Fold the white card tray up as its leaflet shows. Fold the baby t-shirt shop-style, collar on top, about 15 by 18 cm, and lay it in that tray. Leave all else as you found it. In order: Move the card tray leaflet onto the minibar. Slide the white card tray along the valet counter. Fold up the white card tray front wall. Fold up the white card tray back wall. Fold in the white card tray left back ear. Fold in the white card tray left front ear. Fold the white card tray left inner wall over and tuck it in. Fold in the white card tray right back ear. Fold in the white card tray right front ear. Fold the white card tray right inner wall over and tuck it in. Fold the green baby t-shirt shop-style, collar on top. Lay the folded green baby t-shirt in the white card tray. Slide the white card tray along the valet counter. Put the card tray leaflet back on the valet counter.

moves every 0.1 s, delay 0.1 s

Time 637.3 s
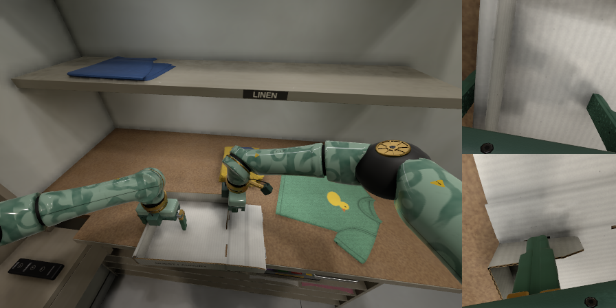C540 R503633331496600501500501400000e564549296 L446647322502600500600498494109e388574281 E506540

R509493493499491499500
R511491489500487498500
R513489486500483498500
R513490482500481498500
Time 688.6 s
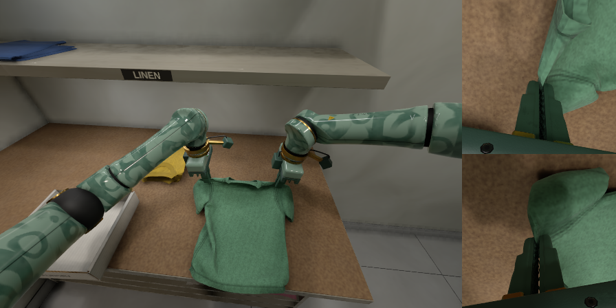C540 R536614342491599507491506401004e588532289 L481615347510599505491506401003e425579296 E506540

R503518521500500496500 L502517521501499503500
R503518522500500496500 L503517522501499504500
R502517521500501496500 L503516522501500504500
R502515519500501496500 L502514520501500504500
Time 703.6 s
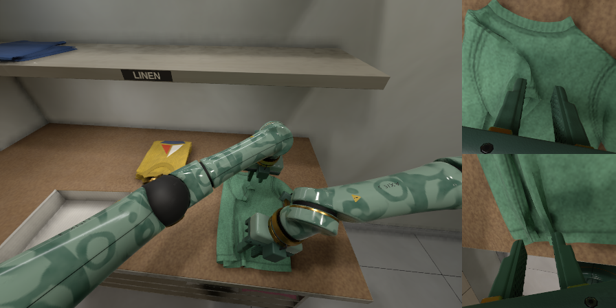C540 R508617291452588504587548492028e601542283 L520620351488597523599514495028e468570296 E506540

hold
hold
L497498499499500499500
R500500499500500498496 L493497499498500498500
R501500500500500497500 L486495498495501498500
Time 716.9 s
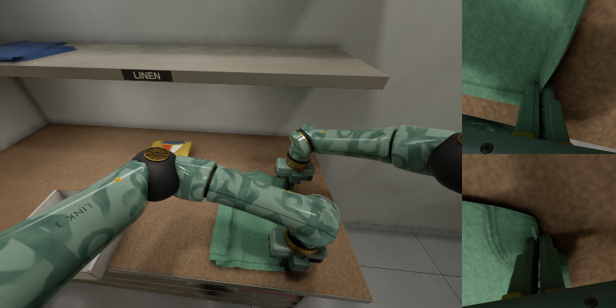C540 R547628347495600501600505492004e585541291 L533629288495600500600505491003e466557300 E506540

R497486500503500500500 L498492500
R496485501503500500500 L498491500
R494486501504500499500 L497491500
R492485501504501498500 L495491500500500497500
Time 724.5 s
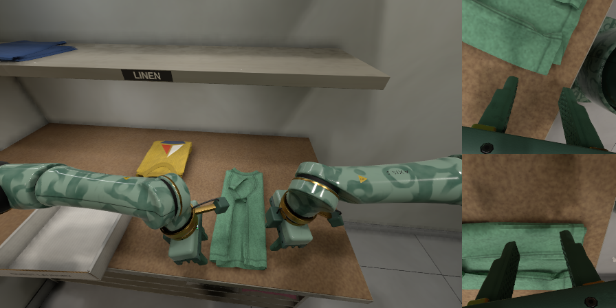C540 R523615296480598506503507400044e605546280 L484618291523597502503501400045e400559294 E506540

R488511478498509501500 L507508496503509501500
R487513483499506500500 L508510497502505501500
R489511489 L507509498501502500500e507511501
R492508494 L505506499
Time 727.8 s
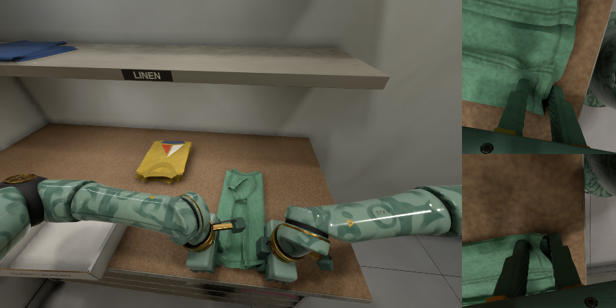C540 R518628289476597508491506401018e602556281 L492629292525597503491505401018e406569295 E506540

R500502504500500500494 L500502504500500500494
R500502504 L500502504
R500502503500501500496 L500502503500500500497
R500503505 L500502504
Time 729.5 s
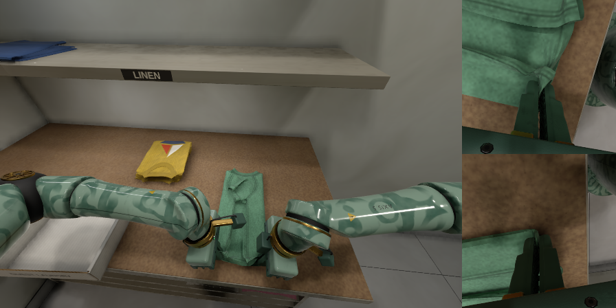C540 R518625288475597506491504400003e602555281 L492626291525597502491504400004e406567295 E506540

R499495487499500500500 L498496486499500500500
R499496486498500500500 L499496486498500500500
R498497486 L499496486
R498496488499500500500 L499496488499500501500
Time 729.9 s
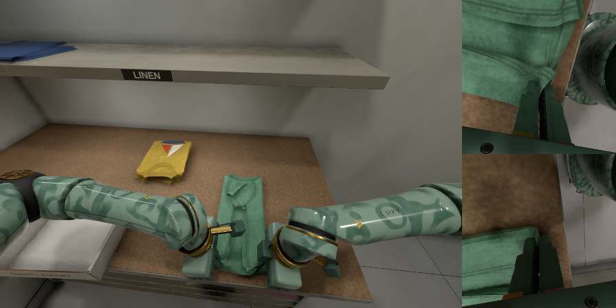C540 R517624283475597504491502400003e602555281 L491625285525597500492502400004e406567295 E506540

R499496489499500500500 L499496490499500501500
R500495492498500500500 L500496492498500500500
R500495495 L500495495
R499495498 L500494497
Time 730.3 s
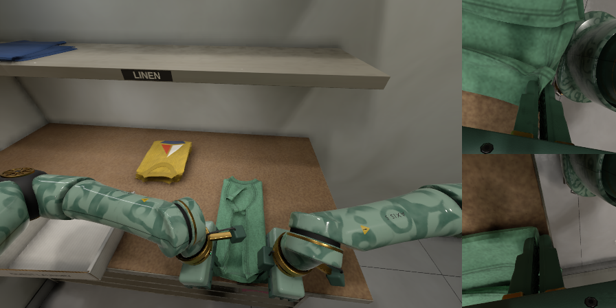C540 R517622279475597502491500400003e602554281 L491623282525597498492500400004e407566296 E506540

R499496499
hold
hold
hold
R501496502 L500495502
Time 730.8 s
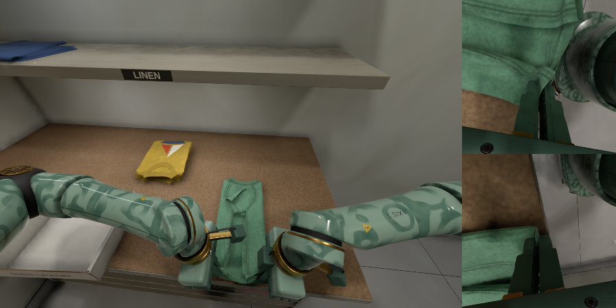C540 R517621279475597502491500400003e602554281 L491622281525597498492500400004e407565296 E506540

R501491505501500500500 L500491505502500500500
R501488506502500500500 L501488506
R501487507 L501487506
R501486508501500500500 L501486508501500500500
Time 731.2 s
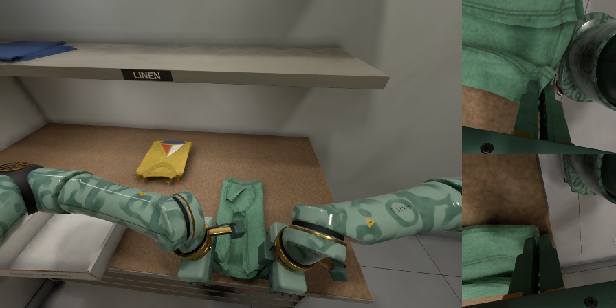C540 R517617281475597504491502400003e603551281 L491618284525597500492502400004e407561297 E506540

R501486510501500500500 L501486510
R501486512 L501485512501500500500
R501486513501500500500 L501485513
R502485515 L501486515501500500500
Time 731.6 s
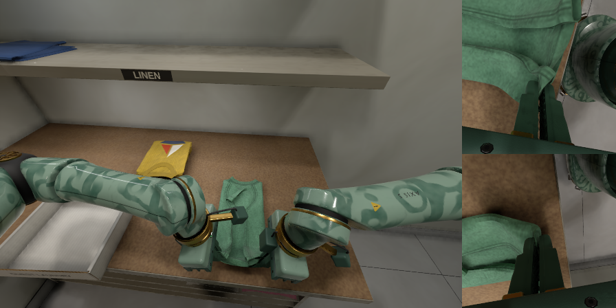C540 R517611286475597505491503400003e603547281 L492612288525597501492503400004e407556299 E506540

R502486517502501500500 L502486517502500500500
R502487520 L502486519502500500500
R502488521502500500500 L502487521502500500500
R502488523503500500500 L502488523502500499500
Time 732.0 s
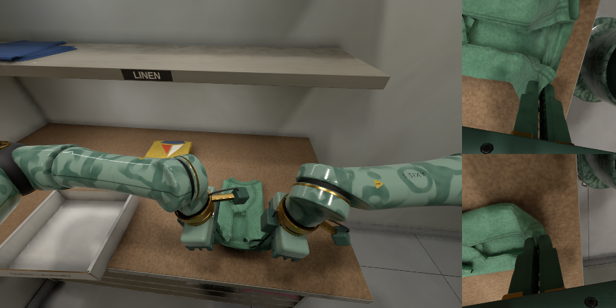C540 R518605294475597507491505401003e604543281 L493606296525597503492506401004e407552299 E506540

R502490524503500500500 L503490523503500499500
R503492525503500499500 L503492525503500500500
R503493527503500499500 L503493526503500500500
R503495528503500500500 L503494528503500500500
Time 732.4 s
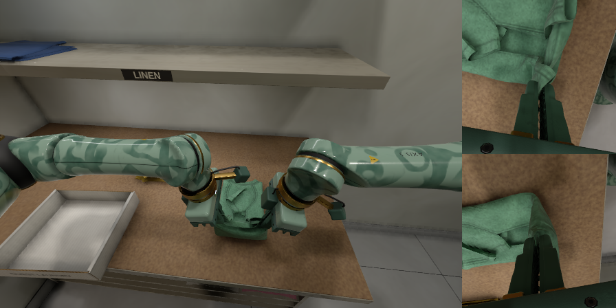C540 R519601305476596511491509401003e603540282 L494603307525597507492509401004e408550300 E506540

R503497528503500500500 L502496528503500499500
R503499529503500500500 L502498528503500499500
R502500528503500500500 L502500528503500500500
R503503527 L503503528502500500500
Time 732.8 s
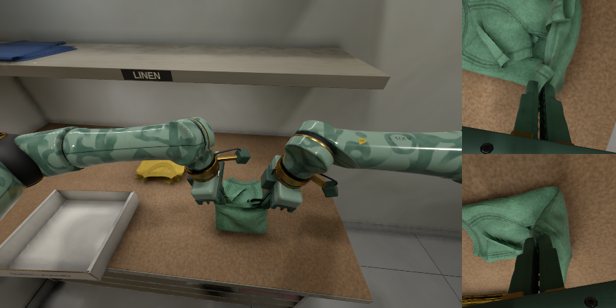C540 R521600317476596515491513401003e601540283 L495601319526596511491513401004e410551301 E506540

R503505527 L503505527
R503506526502500500500 L503506525
R502507525 L502507524
R503509523 L502509523
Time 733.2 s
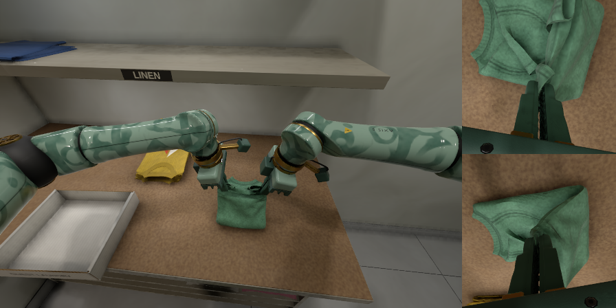C540 R522603329476596516492515401003e598542285 L496604331526596511491514401004e414553302 E506540

R503511521499501500500 L502511521
R502512519498500500500 L503512519499500500500
R502513518498500500500 L502512517498500500500
R502514515498500500500 L502513515497500500500
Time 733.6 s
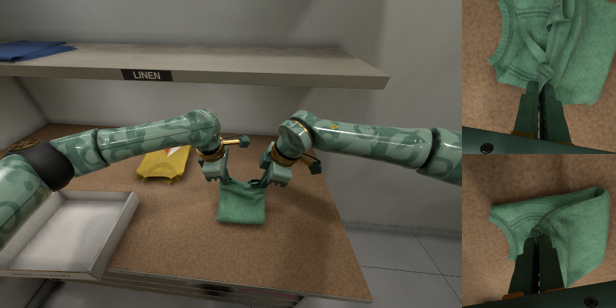C540 R523608338476596514492512401003e593545287 L497609340526596510491513401004e419556303 E506540

R502514513497500500500 L501513513497500500500
R501513511497500500500 L501513511497500500500
R501513509497501500500 L501514509497500500500
R501513507498500500500 L501513507498500500500
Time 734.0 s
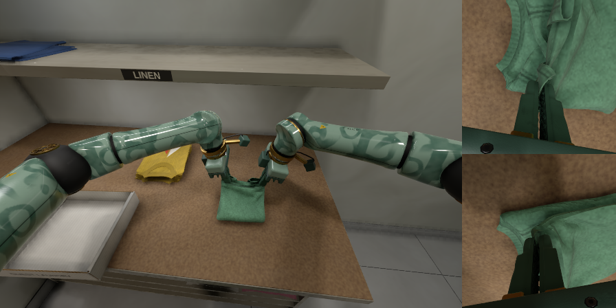C540 R523614343476597510491508401003e588548289 L497615346525597505491508401004e424559303 E506540

R501513505498500501500 L501512505498500500500
R500513504498500501500 L501512504498500500500
R500511503498500500500 L501512502498500500500
R500511501498500500500 L500511501498500500500
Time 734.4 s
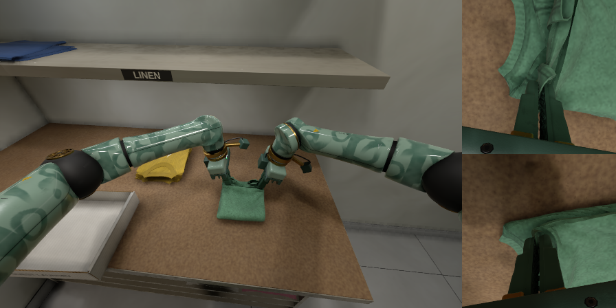C540 R523620346475597506491504400003e585552290 L498621348525597502491504400004e427562303 E506540

R501509500498500500500 L500509501498500500500
R500505500 L500505500
hold
hold
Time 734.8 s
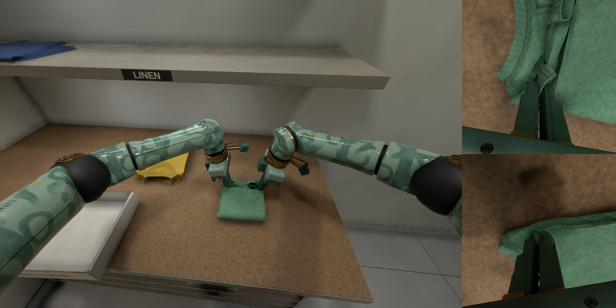C540 R523623346475597504491502400003e584554290 L498624349525597500491502400004e429564303 E506540

hold
hold
R501500501499500498500 L496500501499500502500
R501500502498500497511 L492499503498500504511
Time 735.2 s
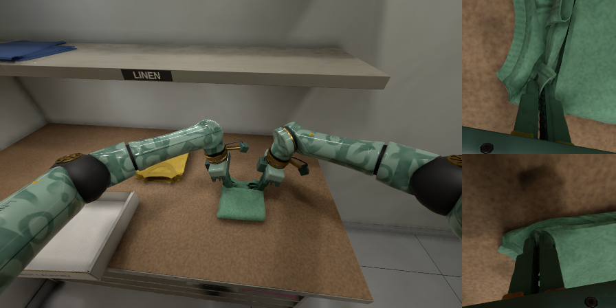C540 R524623346476597503492501400003e583553290 L497625349524597499491501400004e429563303 E506540

R501499504497500497500 L494499505498500503500
R501499506497500499515 L499499506498500501523
R501499508497500500500 L501499507497500501500
R501499508497500500515 L501499508497500501515
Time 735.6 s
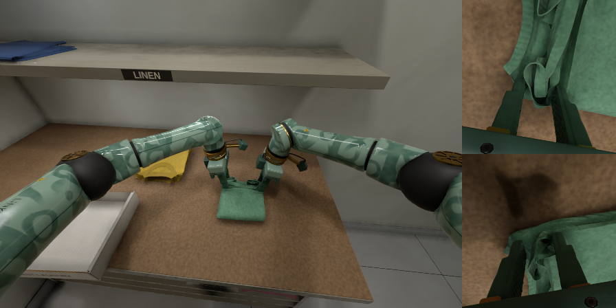C540 R524623349478598499491497400030e578553292 L496625352521598495491497400030e433562304 E506540

R501499509497500500500 L501499509496500500500
R501500509496500500514 L501500509496500500514
R501501509495501500500 L501500509496500500500
R501501507496500500500 L501501507496500500500
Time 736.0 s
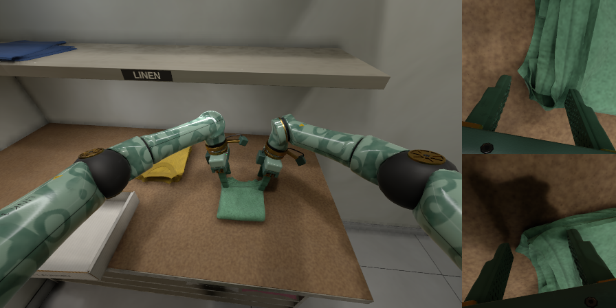C540 R524624353478597493491490401059e569554293 L496625356521597489491491401059e442561304 E506540

R500501504498500501500
hold
L500499500
hold
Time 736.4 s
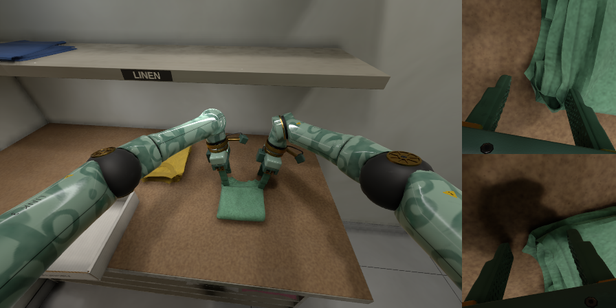C540 R524624354477597491491488401059e565555294 L496625357521597487491489401059e445561304 E506540

hold
R500501499 L502502499
R499503499 L503504499499500500500
R499505500499500500500 L503505499
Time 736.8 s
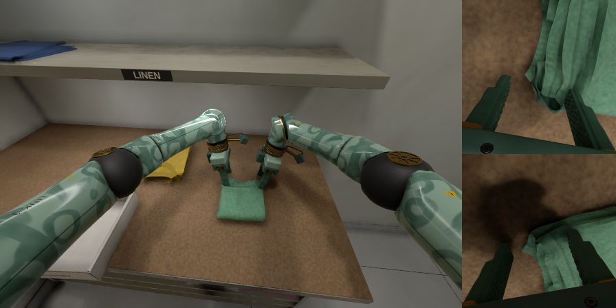C540 R524625354477597491491488401059e565555294 L497626357521597487491488401059e447561304 E506540

R500505500 L501504499
R500504499 L500504500
R500503499 L500504500
R500503500
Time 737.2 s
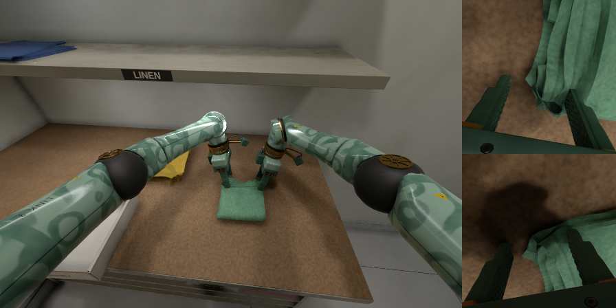C540 R524627354477597490491487401059e562556294 L497628357521597486491488401059e448562304 E506540

R500502500 L500501499
R499501499
hold
L500500500
L500500500
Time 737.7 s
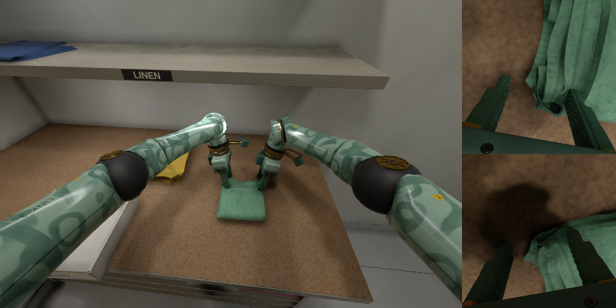C540 R524627354477597490491488401059e562557294 L497629357521597486491488401058e448562304 E506540

hold
hold
R500501498499500500496 L500500499499500500496
R499501497498500500491 L500501498498500501492
R499501497497500500500 L500500497
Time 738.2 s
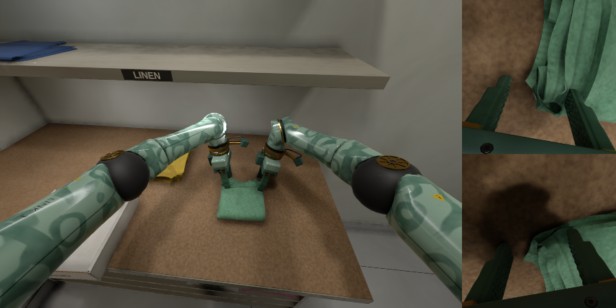C540 R524628354477597489491487401050e561557294 L497629356520597485491487401051e450562303 E506540

R499501496498500500495 L499500497499500500494
R499502496498500500500 L499500496
R500501496498500500494 L500500497499500500495
R500502495498500500500 L499500497499500500500
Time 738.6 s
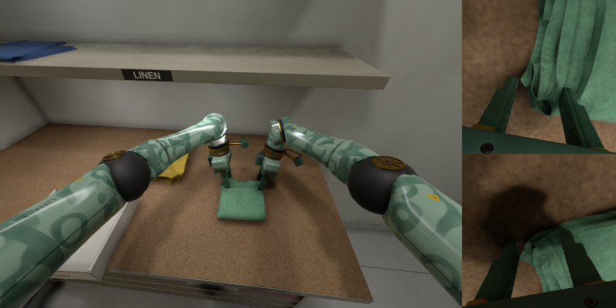C540 R524628353477596487491484402040e559557294 L497629355520597484491485401040e449563304 E506540

R500501495498500501495 L500500497498500500495
R499501494497500501500 L500500496
R500501496497500500495 L500499496498500500495
R499502495497500500500 L499500497498500500500
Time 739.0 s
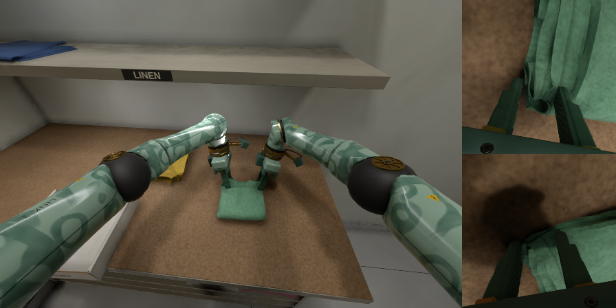C540 R524628352476596484491481402030e559557293 L497629354520596481491483402030e449563303 E506540

R499501495497500500494 L500500497497500501495
R500502495496500500500 L500500496497500501500
R500501496496500500495 L500499496497500500495
R500501495497500500500 L499500497497500500500
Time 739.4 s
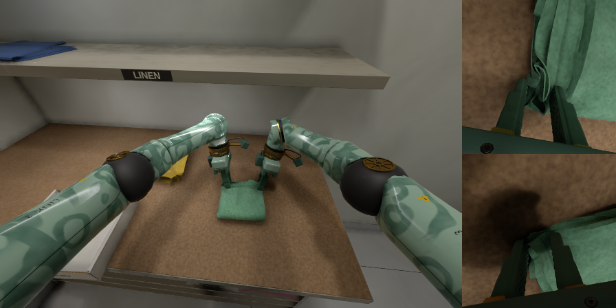C540 R524628351476595480491477403020e553558293 L497629353519595477492479403020e452562303 E506540

R499501495499500500494 L500500497498500500494
R500501495 L501499496499500500500
R500500496500500500495 L500499496499500500496
R500500497 L499500497
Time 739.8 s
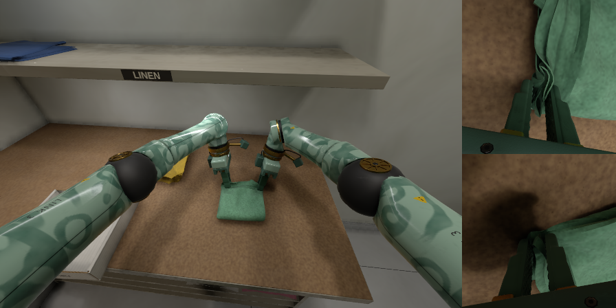C540 R524628349477595479491476403012e558557293 L497629351520595475492476403012e452562303 E506540

R500501497499500500494 L499500497500500501494
R500500497500500500494 L499500498500500501494
R500501498500500500500 L500501498500500500500
R501501499
